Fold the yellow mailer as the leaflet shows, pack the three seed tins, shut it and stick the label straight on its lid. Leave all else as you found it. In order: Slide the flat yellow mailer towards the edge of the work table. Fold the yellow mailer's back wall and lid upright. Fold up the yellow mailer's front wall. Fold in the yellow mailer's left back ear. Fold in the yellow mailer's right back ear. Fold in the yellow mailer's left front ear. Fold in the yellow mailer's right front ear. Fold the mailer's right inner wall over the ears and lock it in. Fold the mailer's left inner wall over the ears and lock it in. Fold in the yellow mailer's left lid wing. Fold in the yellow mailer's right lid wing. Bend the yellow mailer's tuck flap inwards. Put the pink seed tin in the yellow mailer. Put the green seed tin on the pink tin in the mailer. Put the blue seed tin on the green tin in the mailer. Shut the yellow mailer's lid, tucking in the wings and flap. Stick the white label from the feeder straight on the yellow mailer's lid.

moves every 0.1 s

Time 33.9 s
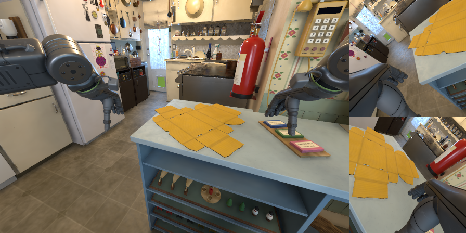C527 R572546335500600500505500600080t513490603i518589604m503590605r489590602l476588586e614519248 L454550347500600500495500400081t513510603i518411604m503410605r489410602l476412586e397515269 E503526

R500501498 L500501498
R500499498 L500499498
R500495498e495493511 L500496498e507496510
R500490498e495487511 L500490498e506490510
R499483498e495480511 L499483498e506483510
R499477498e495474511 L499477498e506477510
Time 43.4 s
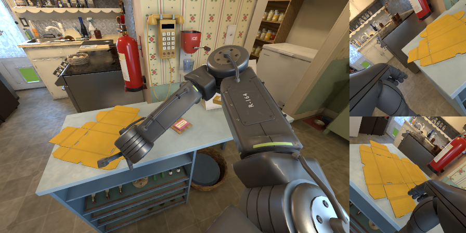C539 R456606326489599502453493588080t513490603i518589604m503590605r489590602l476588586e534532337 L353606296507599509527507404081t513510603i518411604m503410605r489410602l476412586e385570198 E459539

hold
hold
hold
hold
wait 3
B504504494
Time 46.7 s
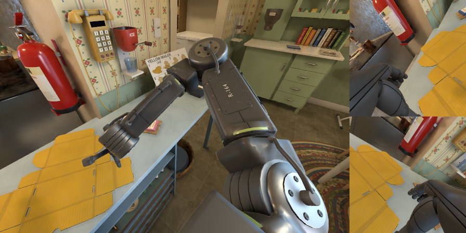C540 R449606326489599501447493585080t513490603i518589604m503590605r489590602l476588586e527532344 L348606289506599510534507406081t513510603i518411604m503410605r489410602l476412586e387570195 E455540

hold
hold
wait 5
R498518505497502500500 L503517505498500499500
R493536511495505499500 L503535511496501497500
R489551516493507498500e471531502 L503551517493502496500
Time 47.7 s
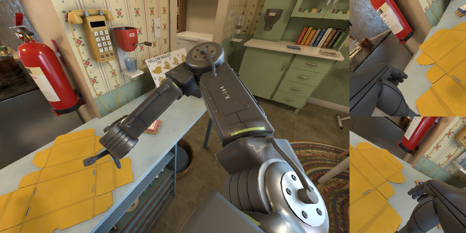C540 R447612328490599498449496586080t513490603i518589604m503590605r489590602l476588586e526535344 L348612291508599508534504406081t513510603i518411604m503410605r489410602l476412586e387571198 E455540

R488558518492508498500e470534501 L502557520492502496500
R488560518492509498500e469535499 L503558519492502496500
R489558517492508499500e471537498 L504556517493502496500
R493549512494506500500 L505547512
R497538507 L505536506497500499500
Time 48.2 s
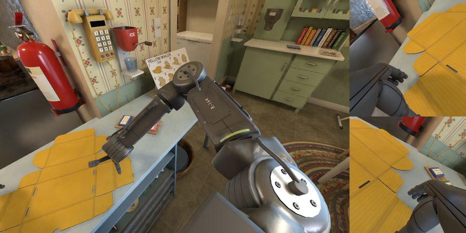C540 R443633333492599489458507591080t513490603i518589604m503590605r489590602l476588586e518547345 L348633297514599498531494405081t513510603i518411604m503410605r489410602l476412586e391578212 E455540

R500526503 L504523502
R502516501500501500500 L504514499
R502509500
L504504498
hold
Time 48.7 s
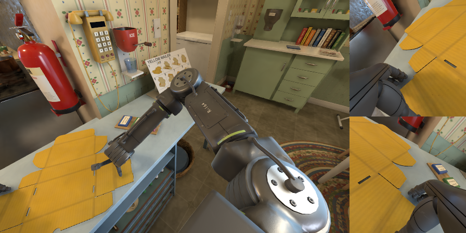C540 R442637334491599490459506591080t513490603i518589604m504591604r489590602l476588586e516552345 L348637298513599498532494405081t513510603i518411604m503409605r489410602l476412586e392581216 E455540

L503503500
hold
Rm499499501 Lm500501501
L503503499m500501501
R503504498m499499502 L504502497
R504503495 L505501494m500501502
R505502493 L506500491
R506501492 L508500488
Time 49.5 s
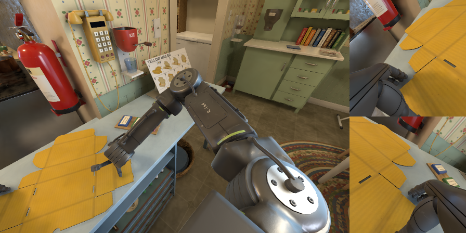C540 R442637334491599490459505591080t513490603i518589604m504593605r489590602l476588586e516552345 L348637297513599499532495405081t513510603i518411604m503407605r489410602l476412586e392581214 E455540

R508501491498496500500m499495501e498506499 L513500478498496499500m500505501
R509501492498492500500e506508502 L520500467498492500500
R511501493499489500500m499492501e508508502 L526501457499489500500m499507501
R512501494499487499500e508506502 L531501453499488499500m499507501e498496444
R512502495499487499500m500493501e507502502 L534501453499487499500m499506501e501494446
